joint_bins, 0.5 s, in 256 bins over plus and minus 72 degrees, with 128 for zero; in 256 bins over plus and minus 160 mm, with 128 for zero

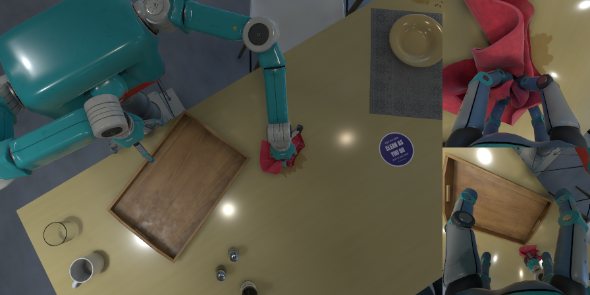R joints 125 27 -74 79 126 -98 -8, 351 31 332, 0 0 -100, 0 100 0, 126, tips 0 -73 123, 72 0 123, 0 72 123, -72 0 123. L joints 89 63 -108 76 -87 47 91, 608 412 21, 36 8 -93, 48 84 26, 10, tips 0 10 122, 16 0 121, 0 -14 121, -13 0 122. Torso joints 560. Camera 603 154 1106, -14 7 -99, 52 85 -1

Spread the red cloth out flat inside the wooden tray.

128 128 128 128 128 128 128 255 128 128 128 128 128 128 128 128 128 128 128 128 122 103 138 85 141 137 106 0 128 128 128 128 128 128 128 128 128 128 128 128 128
